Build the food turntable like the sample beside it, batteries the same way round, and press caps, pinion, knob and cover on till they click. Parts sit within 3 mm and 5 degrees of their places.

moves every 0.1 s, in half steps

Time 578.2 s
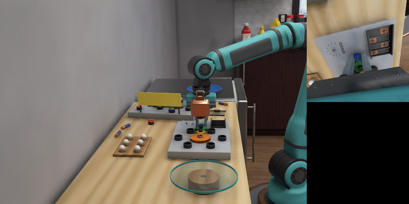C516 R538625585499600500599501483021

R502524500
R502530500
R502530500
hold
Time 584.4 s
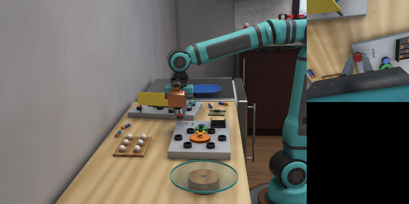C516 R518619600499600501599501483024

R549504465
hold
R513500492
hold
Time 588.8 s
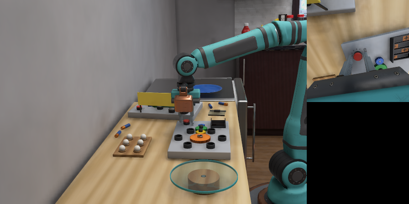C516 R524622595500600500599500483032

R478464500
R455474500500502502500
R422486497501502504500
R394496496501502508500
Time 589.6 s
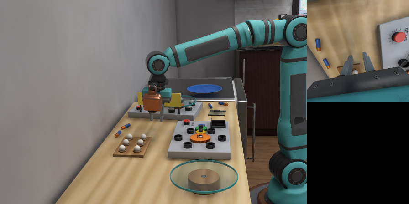C516 R491620594493600502598507481029

R332514494502504512500
R338514496502504512496
R356514495502504512500
R379512497502502510500
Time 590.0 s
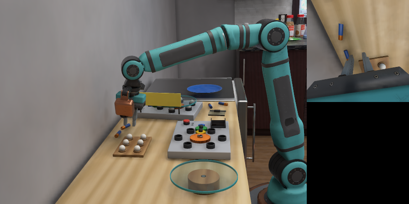C516 R467622593488599503597512479025

R414508499
R443502501499500506500
R471500500
hold
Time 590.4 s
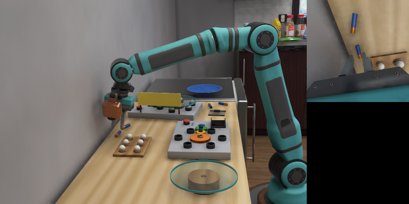C516 R455624593485599503596515478025

hold
hold
hold
R502508502
R502518502
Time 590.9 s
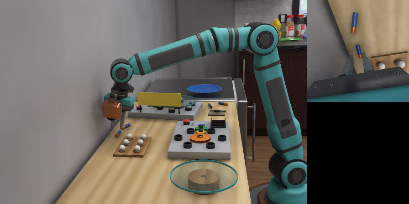C516 R455624593485599503596516478025

R502530502
R500534502
R502530502
R502524502
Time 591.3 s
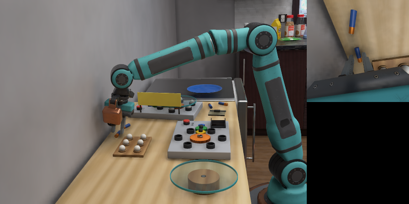C516 R454630593485599503596516478025

R502514502
R502506502500500500475
hold
hold
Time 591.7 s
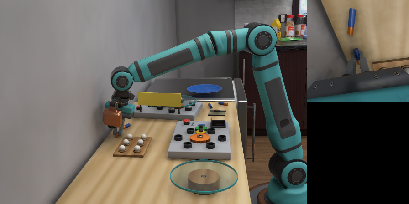C516 R454632593485599503596515478012

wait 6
R502496502
hold
hold
R510490500500502500500
R520482500500508500500
R545468498500518498500
R569456496500530498500
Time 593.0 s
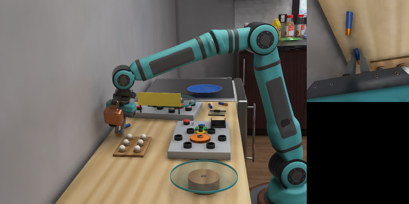C516 R457630593485599504596515475012

R603446491499544496500
R632440488498556494500
R655444485495566493500
R667452484495570494500
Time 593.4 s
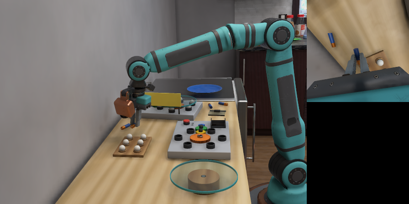C516 R476621591489599507585513449012

R673466484494574494500
R675478483495574494500
R675490482495576494500
R674496481492576493500
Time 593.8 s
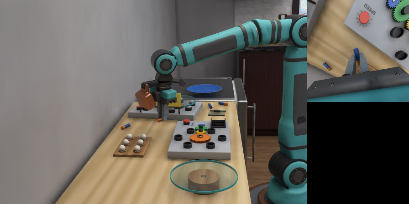C516 R504617588495600507557509418012

R673498481491576496500
R671500481490574497500
R667502481493572497500
R659504483492568498500
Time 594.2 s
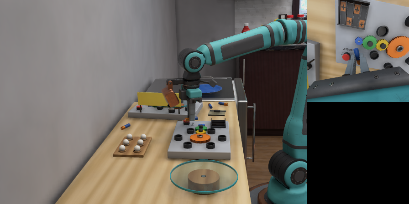C516 R528617585498600504522504403012

R635504485494560499500
R609504486494548500500
R576504491496534498500
R548502494498520498500
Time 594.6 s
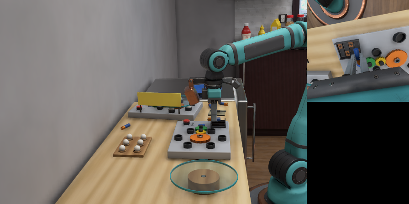C516 R551618583499600501487501401012

hold
hold
hold
hold
hold
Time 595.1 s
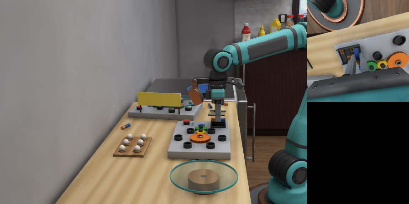C516 R554618582500600500483500401012

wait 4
R502500498
hold
hold
hold
R502502500500502500500
R502506500
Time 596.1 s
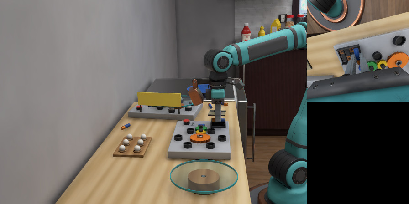C516 R554619582500600500483500401012

R502510498
R502512498
R502514498
R502516500
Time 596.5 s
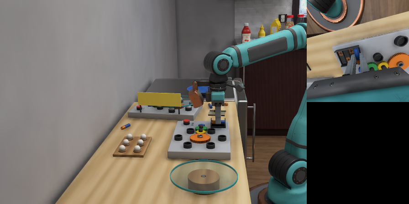C516 R554621582500600500483500402012

R500516500
R500516500
hold
R502508500
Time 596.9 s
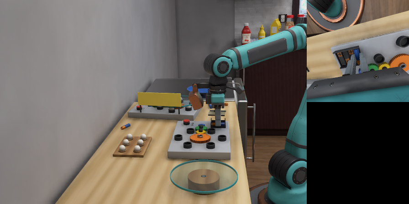C516 R554623582500600500483500402012

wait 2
R502500500
R502498500500500500510
R502498500500500500508
hold
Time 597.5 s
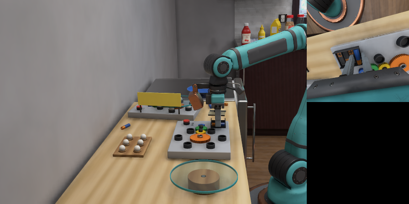C516 R554623582500600500483500402020

hold
R502496500
R502486500
R502476500
R502476500
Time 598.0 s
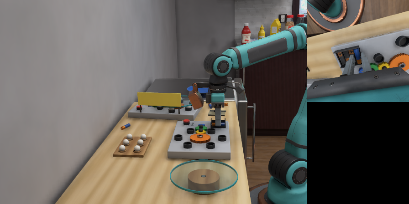C516 R554622582500600500483500402020

R502482500
hold
R502498500500500500480
hold
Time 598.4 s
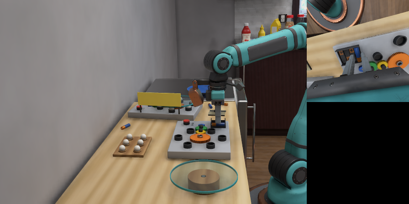C516 R554620582500600500483500402017

R502502500
hold
hold
R502506500
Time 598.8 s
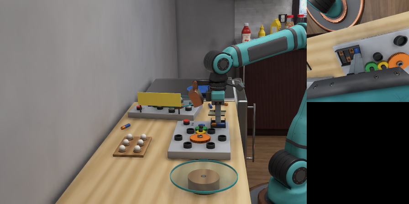C516 R554620582500600500483500402000

R502512500
R502516500
R502516500
R502518500
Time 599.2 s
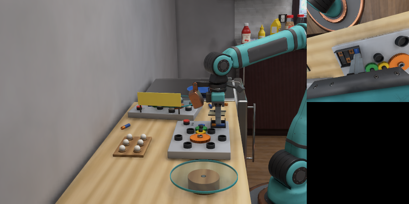C516 R554622582500600500483500402000

R502516500
R502516500
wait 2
R502506500
R502498500
R502494502500502500500
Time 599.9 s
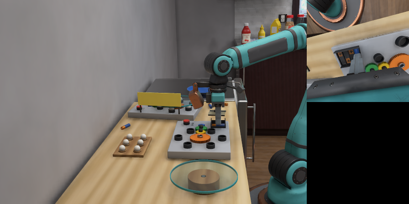C516 R554622582500600500483500402000

R503490508
R509484525500506500500
R513480548500510500500
R521478579500516500500
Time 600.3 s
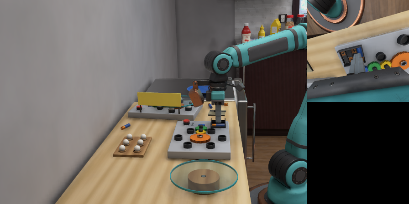C516 R555620585500600500480500402000

R526478607500520500500
R532480622500522500500
R533484628502524499500
R534488628502524501510
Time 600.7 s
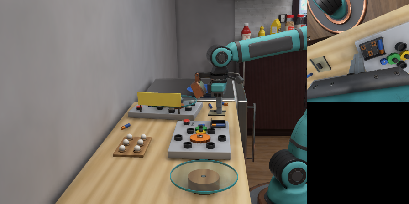C516 R559617603500600499468499405000

R532494626503524501507
R530498625503524501511
R530502624502524499500
R530506625504524498500
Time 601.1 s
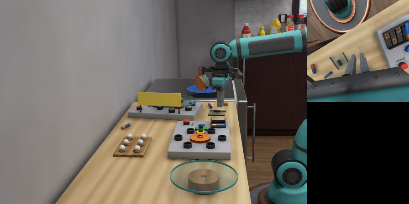C516 R564617624499600499456499410012

R531508625504524498507
R530512627504524498500
R532516630502524499500
R533518635502524499506
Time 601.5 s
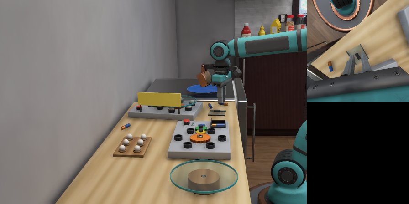C516 R569618644500600499444499417019

R535520641502526499500
R535520638503526500500
R532520628502524499500
R527518606504520499500
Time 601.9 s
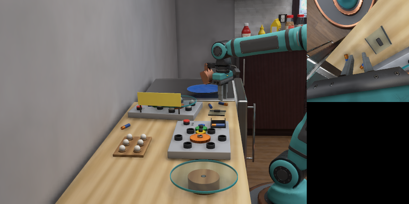C516 R574622666499600499432498426025

R520514577503514497500
R514508551
R507502527501504499500
hold
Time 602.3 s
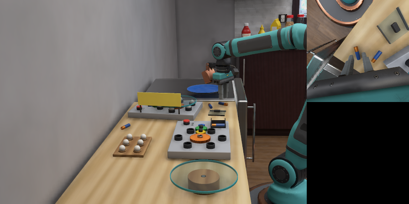C516 R577624677500600499428500431025

hold
hold
R501510499
R501520499
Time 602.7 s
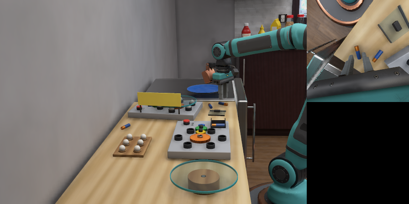C516 R577625677500600500427500431025

R501532499
R503536500
R501532501
R503526500
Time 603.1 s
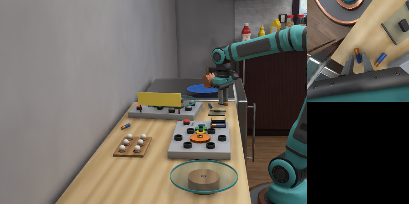C516 R577630677500600500427500431025

R501514499
R501506499501500501475
hold
hold
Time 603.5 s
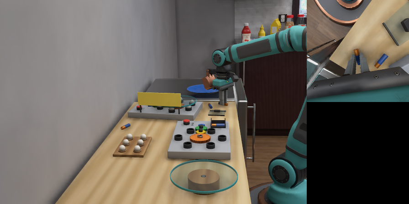C516 R577632677500600500427500431012

hold
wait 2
R500492489500498500500
R496482475500496500500
R490466446500490500500
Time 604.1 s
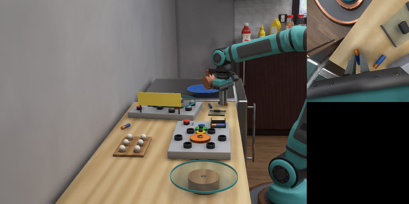C516 R577631676500600500428500431012

R483452420500484500500
R475444391499478501500
R470440371499474501500
R469448361499472501500
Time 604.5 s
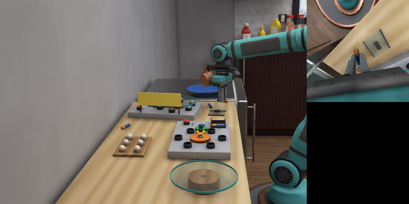C516 R572622658500600501437501422012

R470458361498472501500
R469472365498472501500
R469484370497474500500
R469492372497474499500
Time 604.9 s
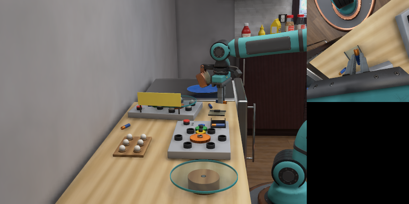C516 R567617636500600501450501413012

R471496373497474499500
R471498372496474502500
R471498371496474502500
R470500371496474502500
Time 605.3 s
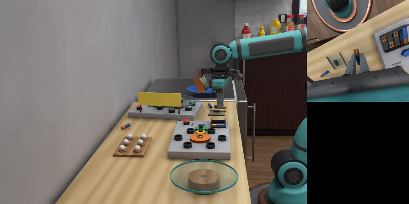C516 R563617618500600501462501408012

R468500370498474501500
R469502371498474501500
R471504379498476501500
R476506395498480499500
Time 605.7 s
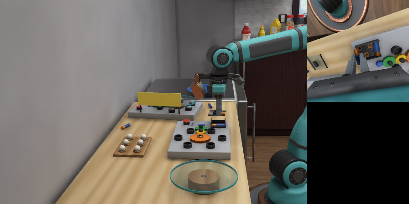C516 R557618595499600501477501403012

R482506420498486499500
R488504447498490500500
R495502473
hold
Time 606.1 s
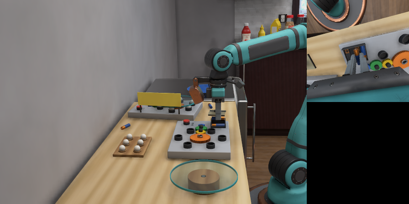C516 R555619587500600500483500401012

hold
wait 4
R500502500
R500506500
R500510500
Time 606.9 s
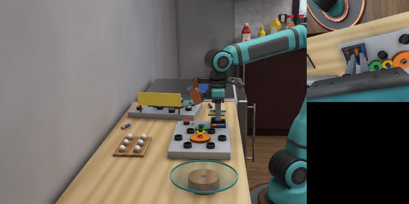C516 R555619587500600500483500401012

R502510500
R502512500
R502514500
R502512500
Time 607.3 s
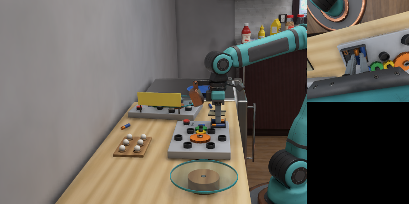C516 R555621587499600500483500401012

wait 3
R502500500
R502498500500500498510
R502498500500500498508
hold
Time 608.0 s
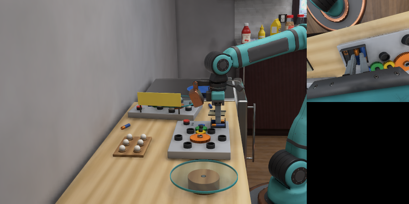C516 R555622587500600500483500401012

R502498500500500500500
hold
hold
R502496498
R502486498
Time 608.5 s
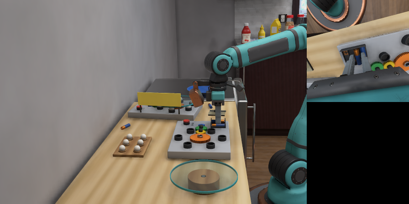C516 R555622587500600500483500401020

R502476500
R502476500
R500482500
hold
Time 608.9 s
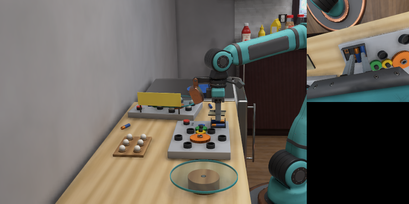C516 R555618586500600500483500401020

R502498500500500500480
hold
R502504500
R502510500
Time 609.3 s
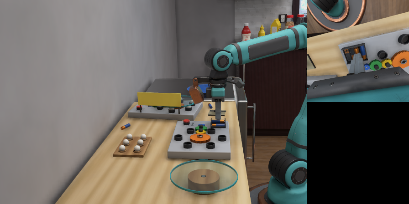C516 R555618586500600500483500401000

R502518500
R502520500
R502522500
R500526498
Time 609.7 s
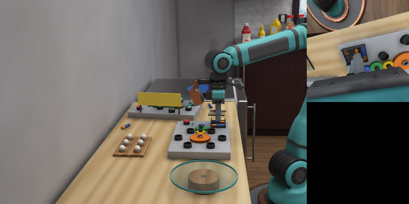C516 R555621587500600500483500401000

R500526498
hold
R502518500
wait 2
R502506500
R502498500
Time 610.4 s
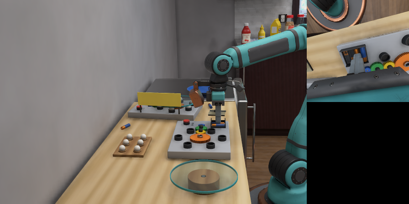C516 R555622587500600500483500401000

R501494504500502500500
R502490512500506500500
R504484534498516500500
R507478558498526500500
